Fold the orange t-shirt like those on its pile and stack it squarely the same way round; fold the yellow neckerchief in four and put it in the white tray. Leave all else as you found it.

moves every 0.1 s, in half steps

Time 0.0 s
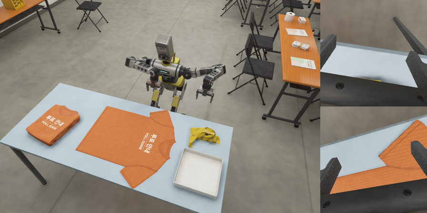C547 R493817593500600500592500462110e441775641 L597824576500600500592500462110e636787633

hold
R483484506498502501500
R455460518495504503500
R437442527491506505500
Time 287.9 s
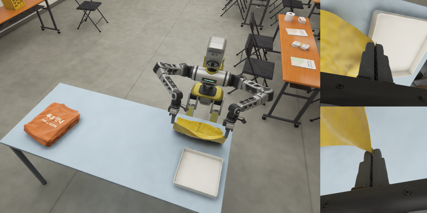C547 R527807498489594467469465411001e504748582 L617809469489594467470466411002e686757522

R486534462 L486532462494500501500
R486532462497500502500 L486532462495500503500
R485528460495500503500 L485528460495500503500
R485526455494500501500 L485524455e472512489
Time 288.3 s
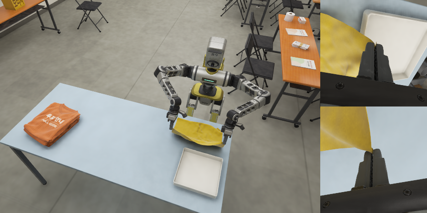C547 R524814489487593464470462413001e506752576 L614816460487593464470462412002e682761519

R484524454494500501500 L484524454496500500500e468510489
R483524452 L484524454494500501500
R483524452497500502500 L484524454494500501500
R484524451494500501500 L484522454495500503500
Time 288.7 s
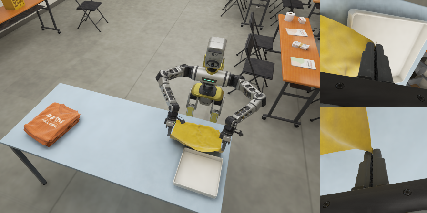C547 R520819479487591462470460414001e509758569 L611821450487591461470459414002e674764516

R484524454494500501500 L482522455495500503500
R484524454495500503500 L484522454494500501500
R483524452495500503500 L484522454494500501500
R485522455494500501500 L486520457
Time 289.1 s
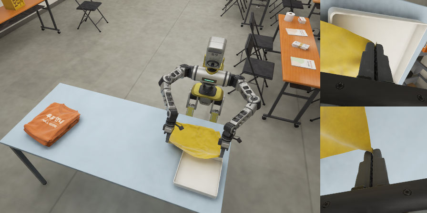C547 R517825469485590459471456415001e515765563 L607826440486590458471456415002e666770514

R490514471 L491512473497500502500
hold
hold
hold
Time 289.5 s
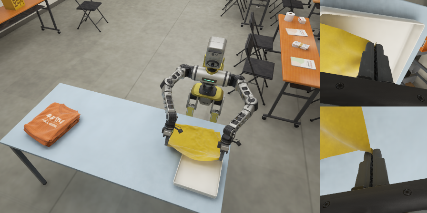C547 R515826465485589457471455416001e517768560 L606828437485589457471454416002e663772513

hold
hold
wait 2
R499498503 L499500503
R503492512502498499500 L506494517502500499500
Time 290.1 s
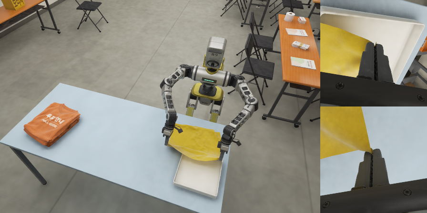C547 R515826466485589457471455416001e517768561 L606828438485589457471455416002e663772513

R505484523504498500500 L512488535503500498500e529474506
R506480529504500500500e485472518 L515484545503498498500
R506480529503498498500e485470518 L516484546506498499500
R506480529505498497500e484476519 L515484545506498499500
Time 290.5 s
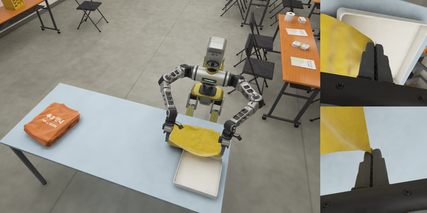C547 R516822472487590460472457414001e514763564 L609824447486591460472458414002e671766515

R507482531 L514484543
R511482540504498500500 L515486547503498498500
R512484551504498500500 L515488552
R514484554503498498500 L513486553504498500500
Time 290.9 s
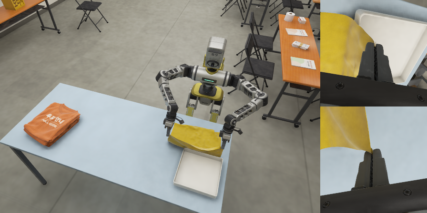C547 R519818481488592462472460413001e509758570 L612821457488591462472460413002e678763517

R514486554503498498500 L513486553504498500500
R514484554503498498500 L515486552503498498500
R513486555504498500500 L515490552503498498500
R514496557500498500500 L513498553500498500500
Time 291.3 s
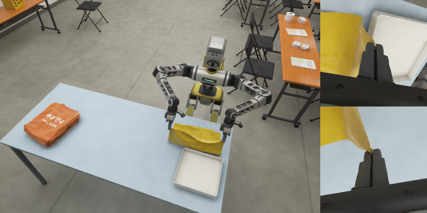C547 R522815493489592463474462411001e503753579 L615819468489592463473462412002e685760520

R515510556496498500500 L513508553497498502500e530490515
R515516556494498501500 L515514552497498502500
R515514556495496503500e480490540 L513514553497498502500
R515514556497496502500e482492539 L513514553494498501500
